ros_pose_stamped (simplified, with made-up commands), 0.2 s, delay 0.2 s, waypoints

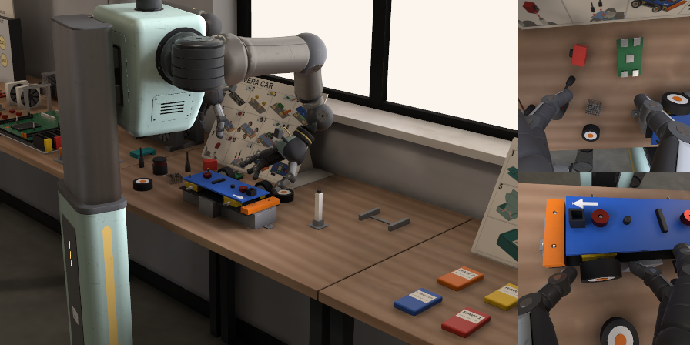R 386 36 863, -73 -1 -69, -20 96 19, 65, tips 0 -43 145, 23 86 141, 0 40 147, -23 90 139. L 371 361 931, 0 0 -100, 12 -99 0, 76, tips 0 48 145, 23 -103 129, 0 -46 146, -23 -103 129. Base. Camera -624 -1819 1623, 44 83 -33, 88 -47 0
right_pose: {position: {x: 0.3864, y: 0.0364, z: 0.8628}, orientation: {x: 0.129, y: -0.910, z: -0.049, w: 0.392}}
right_gripper: {position: 0.0653}
right_thumb: {thumb_x: 0.0000, thumb_y: -0.0429, thumb_z: 0.1445}
right_index: {index_x: 0.0230, index_y: 0.0860, index_z: 0.1409}
right_middle: {middle_x: 0.0000, middle_y: 0.0400, middle_z: 0.1466}
right_ring: {ring_x: -0.0230, ring_y: 0.0903, ring_z: 0.1389}
left_pose: {position: {x: 0.3712, y: 0.3615, z: 0.9305}, orientation: {x: -0.998, y: -0.059, z: -0.001, w: 0.002}}
left_gripper: {position: 0.0760}
left_thumb: {thumb_x: 0.0000, thumb_y: 0.0476, thumb_z: 0.1449}
left_index: {index_x: 0.0230, index_y: -0.1026, index_z: 0.1289}
left_middle: {middle_x: 0.0000, middle_y: -0.0460, middle_z: 0.1465}
left_ring: {ring_x: -0.0230, ring_y: -0.1026, ring_z: 0.1290}
base: {forward: 0.0000, left: 0.0000, turn_left: 0.000}

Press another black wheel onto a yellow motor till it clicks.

right_pose: {position: {x: 0.3861, y: 0.0362, z: 0.8751}, orientation: {x: 0.130, y: -0.909, z: -0.051, w: 0.394}}
right_gripper: {position: 0.0742}
right_thumb: {thumb_x: 0.0000, thumb_y: -0.0469, thumb_z: 0.1445}
right_index: {index_x: 0.0230, index_y: 0.1000, index_z: 0.1309}
right_middle: {middle_x: 0.0000, middle_y: 0.0455, middle_z: 0.1465}
right_ring: {ring_x: -0.0230, ring_y: 0.1003, ring_z: 0.1309}
left_pose: {position: {x: 0.3706, y: 0.3613, z: 0.9308}, orientation: {x: -0.998, y: -0.059, z: -0.001, w: 0.002}}
left_gripper: {position: 0.0766}
left_thumb: {thumb_x: 0.0000, thumb_y: 0.0472, thumb_z: 0.1447}
left_index: {index_x: 0.0230, index_y: -0.1037, index_z: 0.1288}
left_middle: {middle_x: 0.0000, middle_y: -0.0456, middle_z: 0.1465}
left_ring: {ring_x: -0.0230, ring_y: -0.1025, ring_z: 0.1289}
base: {forward: -0.0001, left: -0.0001, turn_left: 0.000}
